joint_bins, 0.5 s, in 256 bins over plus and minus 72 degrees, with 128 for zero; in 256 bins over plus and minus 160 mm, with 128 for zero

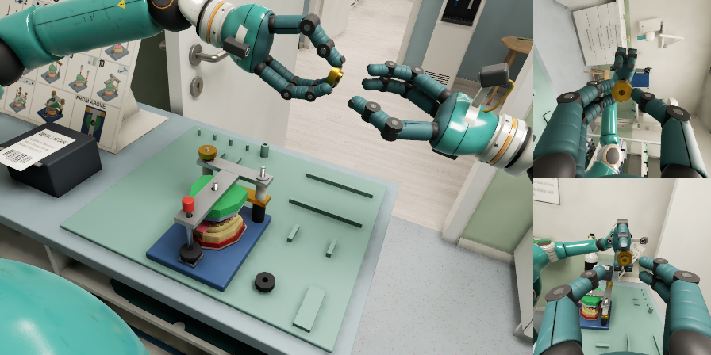R joints 65 72 -4 99 158 -61 22, 493 -172 280, 1 99 12, 98 -4 20, 46, tips 0 -32 145, 12 31 147, -12 32 146. L joints 119 58 -59 100 -47 33 -37, 495 -113 291, 4 -98 -20, -15 -20 97, 20, tips 0 20 144, 12 -18 147, -12 -16 146. Torso joints 371. Base. Camera 24 -224 467, 75 29 -60, 41 -91 8

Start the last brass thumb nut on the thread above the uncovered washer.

135 125 136 124 101 105 130 63 128 131 128 128 126 128 128 126 128 153 132 103 122 137 145 186 8 128 127 127 128 129 128 128 129 128 128 128 128 128
